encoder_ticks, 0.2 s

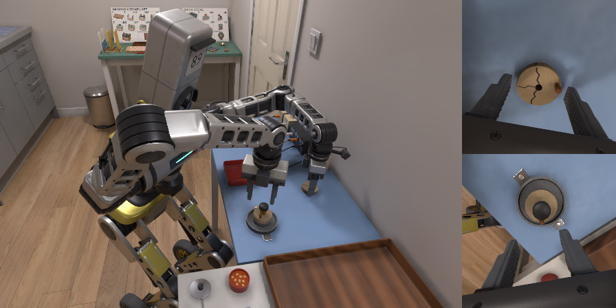R joints 142 3 -119 95 -36 71 139, 354 32 129, 0 1 -100, 95 31 0, 51. L joints 106 61 -100 106 -82 92 -116, 428 284 28, 0 0 -100, 33 -94 0, 68. Torso joints 231. Base. Camera 568 -480 663, -43 69 -58, 84 54 3
3669,2086,696,3130,1643,2854,3633,51,3249,2737,913,3250,1117,3090,725,68,231,0,0,2048

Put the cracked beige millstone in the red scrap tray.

3697,2176,678,3196,1628,2871,3607,55,3233,2741,908,3256,1103,3073,728,68,231,0,0,2048
